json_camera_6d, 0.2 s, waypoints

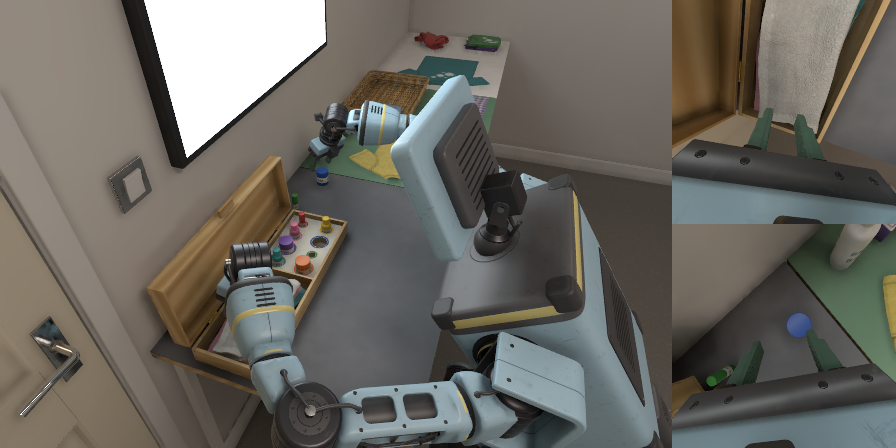R -53 -203 1481, -25 51 82, 75 -43 50, 61. L -204 213 970, -21 69 69, 91 39 -11, 31. Base. Camera 899, -2 -77 -64
{"right": {"position": [-0.053, -0.203, 1.481], "rotation": [-0.614, -0.740, 0.275, 0.748, -0.433, 0.504], "gripper": 0.061}, "left": {"position": [-0.204, 0.213, 0.970], "rotation": [0.346, -0.610, 0.713, 0.914, 0.391, -0.109], "gripper": 0.031}, "base": [0.000, 0.000, 0.000]}

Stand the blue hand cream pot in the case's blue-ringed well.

{"right": {"position": [-0.050, -0.205, 1.511], "rotation": [-0.589, -0.759, 0.277, 0.766, -0.415, 0.491], "gripper": 0.061}, "left": {"position": [-0.204, 0.213, 0.970], "rotation": [0.346, -0.610, 0.713, 0.914, 0.391, -0.109], "gripper": 0.031}, "base": [0.000, 0.000, 0.000]}
